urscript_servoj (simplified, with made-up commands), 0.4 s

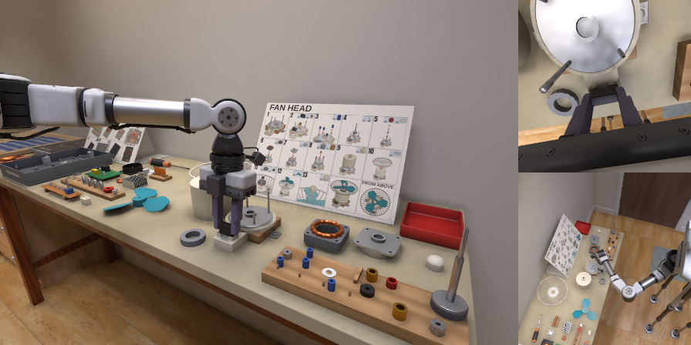R joints -55 86 97 104 91 88 -50, 711 23 852, -10 1 -100, 0 -100 -1, 35. Torso joints 661. Base. Camera 314 -320 1140, 79 52 -32, 54 -84 -3
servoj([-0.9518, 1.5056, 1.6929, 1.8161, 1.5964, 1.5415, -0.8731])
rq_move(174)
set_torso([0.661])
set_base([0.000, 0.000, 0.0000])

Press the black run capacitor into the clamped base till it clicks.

servoj([-0.9771, 1.4948, 1.6995, 1.8444, 1.6267, 1.5070, -0.8776])
rq_move(198)
set_base([0.000, 0.000, -0.0001])
